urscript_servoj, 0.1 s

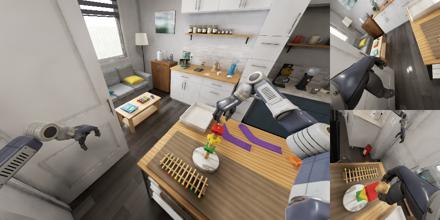R joints 40 91 -74 37 115 -105 -94, 568 -311 1305, 0 0 -100, -13 99 0, 31, tips 15 21 125, 24 68 126, 6 67 125, -10 42 56, -22 42 51. L joints 84 74 -83 95 75 -60 -3, 496 400 1212, 2 3 -100, -98 20 -1, 74, tips 15 -2 124, 24 -91 125, 7 -91 126, -10 -40 66, -21 -39 60. Torso joints 836. Base. Head 0 37. Camera 121 0 1711, 79 0 -61, 0 -100 0
servoj([0.6966, 1.5884, -1.2913, 0.6382, 2.0069, -1.8338, -1.6327]) # right
rq_move(172) # right
set_thumb([0.015, 0.021, 0.125]) # right
set_index([0.024, 0.068, 0.126]) # right
set_middle([0.006, 0.067, 0.125]) # right
set_ring([-0.010, 0.042, 0.056]) # right
set_little([-0.022, 0.042, 0.051]) # right
servoj([1.4653, 1.2935, -1.4497, 1.6621, 1.3035, -1.0494, -0.0529]) # left
rq_move(57) # left
set_thumb([0.015, -0.002, 0.124]) # left
set_index([0.024, -0.091, 0.125]) # left
set_middle([0.007, -0.091, 0.126]) # left
set_ring([-0.010, -0.040, 0.066]) # left
set_little([-0.021, -0.039, 0.060]) # left
set_torso([0.836])
set_base([0.000, 0.000, 0.0000])
set_head([0.0006, 0.6500])

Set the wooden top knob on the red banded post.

servoj([0.7022, 1.5809, -1.2891, 0.6445, 2.0058, -1.8270, -1.6355]) # right
rq_move(212) # right
set_thumb([0.015, 0.036, 0.122]) # right
set_index([0.023, 0.062, 0.124]) # right
set_middle([0.006, 0.059, 0.123]) # right
servoj([1.4641, 1.2938, -1.4496, 1.6606, 1.3035, -1.0494, -0.0531]) # left
rq_move(59) # left
set_index([0.024, -0.092, 0.125]) # left
set_little([-0.022, -0.039, 0.059]) # left
set_base([0.000, 0.000, -0.0001])
set_head([0.0016, 0.6503])
